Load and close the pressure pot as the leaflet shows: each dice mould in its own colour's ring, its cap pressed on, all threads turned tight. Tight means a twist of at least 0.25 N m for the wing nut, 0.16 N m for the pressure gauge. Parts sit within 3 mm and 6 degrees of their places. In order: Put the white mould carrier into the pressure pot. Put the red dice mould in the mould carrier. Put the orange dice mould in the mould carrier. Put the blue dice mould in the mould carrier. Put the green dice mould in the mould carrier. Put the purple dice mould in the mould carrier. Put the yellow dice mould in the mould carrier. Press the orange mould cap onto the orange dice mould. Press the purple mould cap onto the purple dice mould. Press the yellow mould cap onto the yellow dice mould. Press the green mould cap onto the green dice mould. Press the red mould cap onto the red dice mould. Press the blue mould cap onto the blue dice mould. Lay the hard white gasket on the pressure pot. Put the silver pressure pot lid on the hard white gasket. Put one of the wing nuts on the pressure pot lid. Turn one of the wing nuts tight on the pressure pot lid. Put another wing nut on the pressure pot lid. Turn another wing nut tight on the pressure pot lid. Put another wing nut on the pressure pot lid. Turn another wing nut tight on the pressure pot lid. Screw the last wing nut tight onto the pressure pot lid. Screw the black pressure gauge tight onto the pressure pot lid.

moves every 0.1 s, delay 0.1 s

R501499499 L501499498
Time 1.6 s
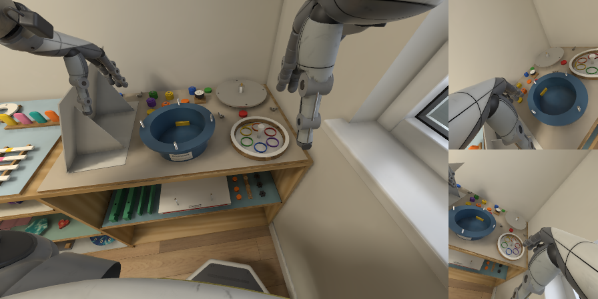C549 R528531298500600500514500599104t509490633i525612635m507613635r489613631e610475281 L434552340500600500486500401103t509510633i525388635m506387635r489387631e358528275

B497505497
R501500498 B492517490
L498499498 B486529483
B482536479
B482535480
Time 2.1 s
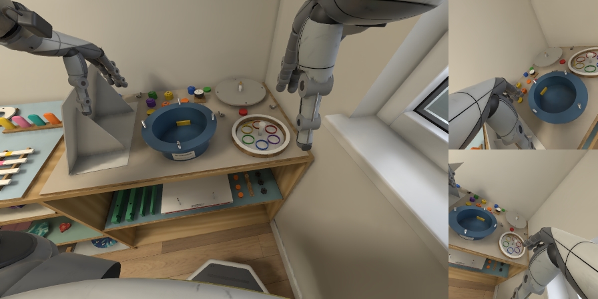C549 R527531298500600500514500599104t509490633i525612635m507613635r489613631e609475281 L434551340500600500486500401103t509510633i525388635m506387635r489387631e357528275

B488524486
B495510494
hold
hold
hold
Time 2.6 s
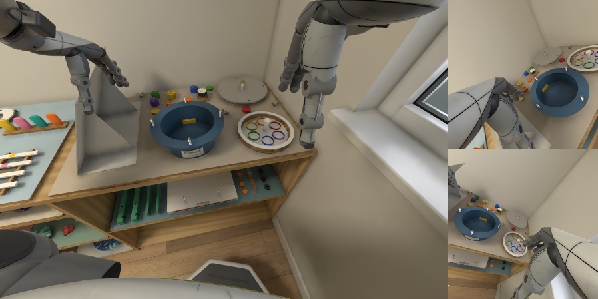C549 R529531298500600500514501599104t509490633i525612635m507613635r489613631e611476281 L435552340500600500486500401103t509510633i525388635m506387635r489387631e358528276

hold
hold
hold
hold
hold
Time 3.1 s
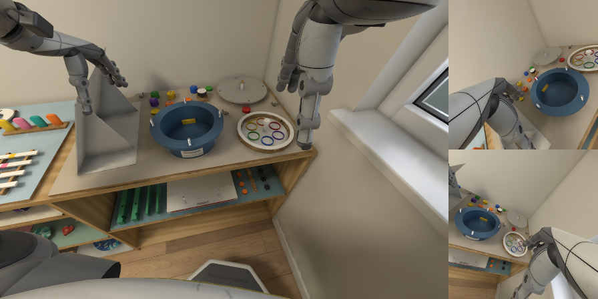C549 R528531298500600500514500599104t509490633i525612635m507613635r489613631e610475281 L434552340500600500486500401103t509510633i525388635m506387635r489387631e358528276

hold
hold
R500496498 L499497498
R501493499e500494501 L500492499e500494502
R502489499e500488502 L502487499e500489502
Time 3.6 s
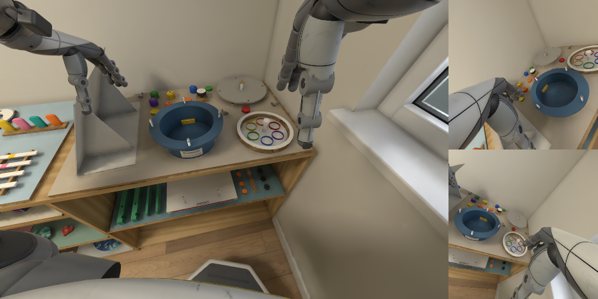C549 R528530298500600500514500599104t509490633i525612635m507613635r489613631e610475281 L434551340500600500486500401103t509510633i525388635m506387635r489387631e358528275

R502485499e500484502 L502484499e500485501
R501481498e500482501 L501481498e500482501
R500476498e500480500 L500477498e500480501
R500473498e500480500 L500473498e501480503
R501475499e500481500 L501474499e501481504
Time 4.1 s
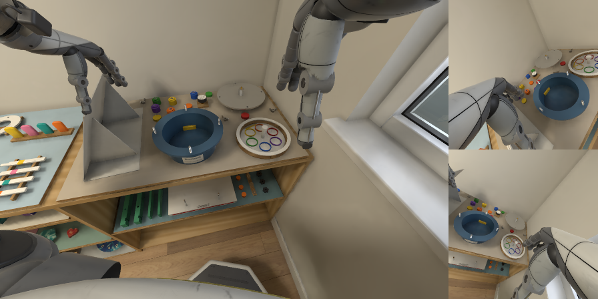C549 R528529298500600500514500599104t509490633i525612635m507613635r489613631e610475281 L434550340500600500486500401103t509510633i525388635m506387635r489387631e358528276

R502479499e501481501 L501478499e501482503
R502481499e500480501 L501480499e500481501
R501480499e500480501 L501479499e500480501
R501478498e500480501 L501479498e500481501
R501478498e500480501 L500478498e500481501
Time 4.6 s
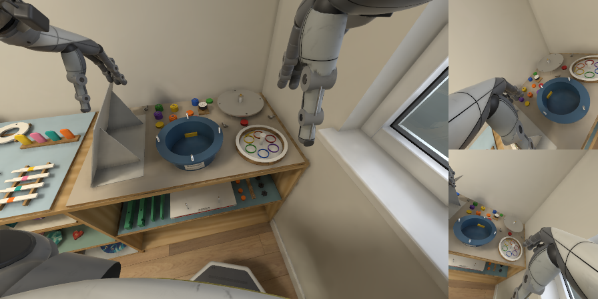C549 R528529298500600500514500599104t509490633i525612635m507613635r489613631e610476281 L434550340500600500486500401103t509510633i525388635m506387635r489387631e358529276

R501479499e500480501 L501479498e500480501
R501479499e500480501 L501478498e500480502
R501478498e500480501 L501477499e500480502
R501479498e500480501 L501478499e500481502
R501480498e500481502 L501480498e500481501
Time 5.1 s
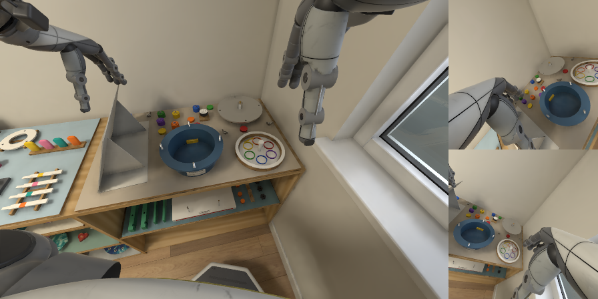C549 R528529298500600500514500599104t509490633i525612635m507613635r489613631e610476281 L434550340500600500486500401103t509510633i525388635m506387635r489387631e358529276

R501479498e500481501 L501479498e500481501
R501479499e500481501 L500479499e500481502
R501480499e500481502 L500480499e500482501
R501480498e500481501 L501479498e500481502
R501480498e500481501 L501480498e500481502
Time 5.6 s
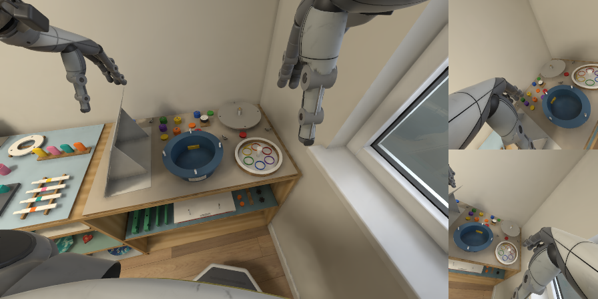C549 R528529298500600500514500599104t509490633i525612635m507613635r489613631e610476281 L434550340500600500486500401103t509510633i525388635m506387635r489387631e358529276

R502480498e500481501 L501479498e500481502
R502480499e500481501 L501479498e500481502
R501478499e500480501 L501478498e500481502
R501478498e500480501 L501478498e500480502
R501478498e500480501 L501478499e500480502
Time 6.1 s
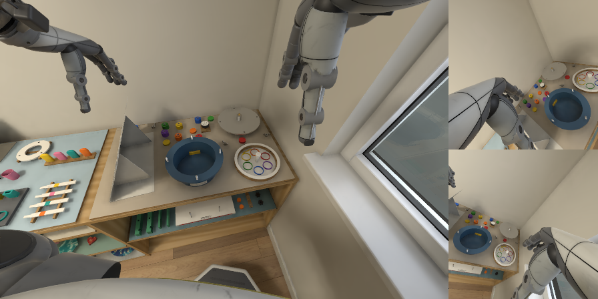C549 R528529298500600500514500599104t509490633i525612635m507613635r489613631e610476281 L434550340500600500486500401103t509510633i525388635m506387635r489387631e358529276

R501479498e500480501 L501478498e500481502
R501479498e500480501 L501478498e500480501
R501480498e500481502 L501480498e500481501
R501482498e500481502 L501482498e500482501
R501485499e500481503 L501484499e499482500
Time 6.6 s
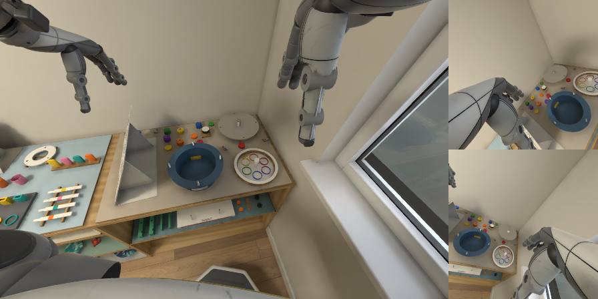C549 R528529298500600500514500599104t509490633i525612635m507613635r489613631e610476281 L434550340500600500486500401103t509510633i525388635m506387635r489387631e358529276

R501489499e500486503 L501488499e500486500
R502493498e500494502 L501493498
Re500499500
hold
hold
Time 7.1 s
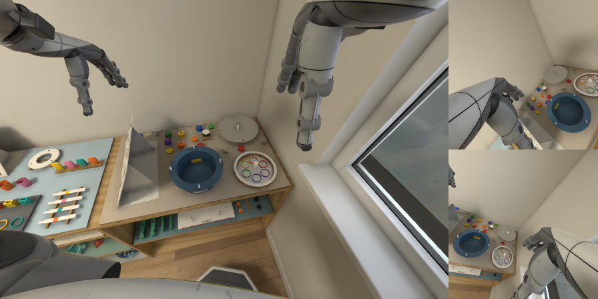C549 R528531298500600500514500599104t509490633i525612635m507613635r489613631e610475281 L434552340500600500486500401103t509510633i525388635m506387635r489387631e358528275

hold
L501497500501499499500
L503495504503496496500
L505493509505493492500e500497497
L506490514507490488500e499495493
L507486518509488485500e500492492
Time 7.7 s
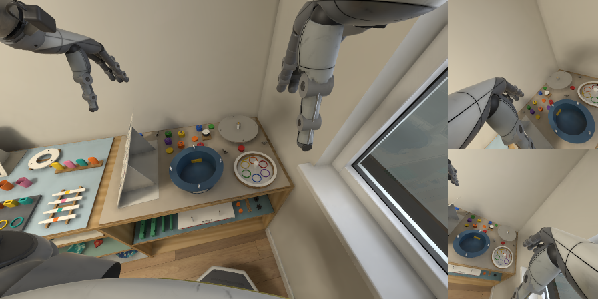C549 R528531298500600500514500599104t509490633i525612635m507613635r489613631e610475281 L436550344509600505494506400103t509510633i525388635m506387635r489387631e358527274

L509482521511486481500e500491491
L510477524512485477500e500488489
L511472525514486473500e501487487
L512467524515487470500e501485486
L513463522514490467500e503482486
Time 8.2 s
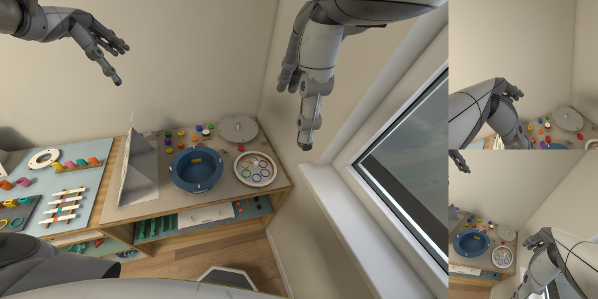C549 R528531298500600500514500599104t509490633i525612635m507613635r489613631e610475281 L442538358543585532526522406103t509510633i525388635m506387635r489387631e358521268

L514460518513493465500e504481487
L516458512512497464500e505481488
L518457506510502463500e507479489
L520459499507507464500e508479490
L522463492503512465500e509479492
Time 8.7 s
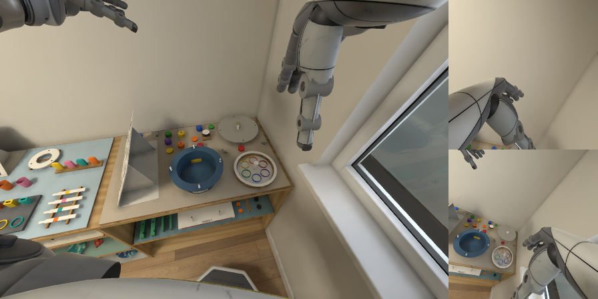C549 R528531298500600500514500599104t509490633i525612635m507613635r489613631e610475281 L452514367581534547544515412103t509510633i525388635m506387635r489387631e361510261

L523468486500516467500e510479493
L523475481496519471500
L523481477491522475500e512481497
L521486475488523478500e513479498
L521493474485523482500e513480500
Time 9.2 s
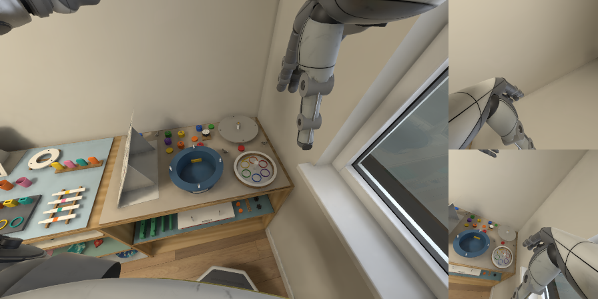C549 R528531298500600500514500599104t509490633i525612635m507613635r489613631e610475281 L465498357598486515514490402103t509510633i525388635m506387635r489387631e367498257

L518497475484521486500e513483501
L515500477484520490500e513484502
L513501479485518493500e512485503
L511502482486515495500e511488503
L508503485488512497500e509491503
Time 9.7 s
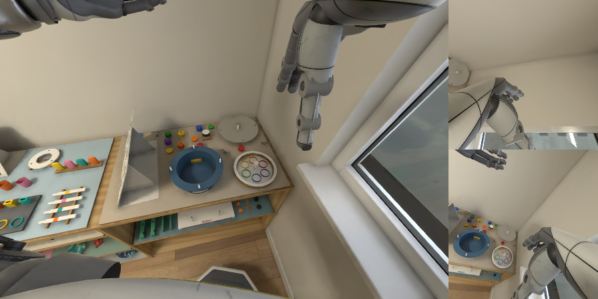C549 R528531298500600500514500599104t509490633i525612635m507613635r489613631e610475281 L473497344593465488474462411103t509510633i525388635m506387635r489387631e373490257

L505503488491509499500e507493503
L504501492494506500500
hold
hold
hold
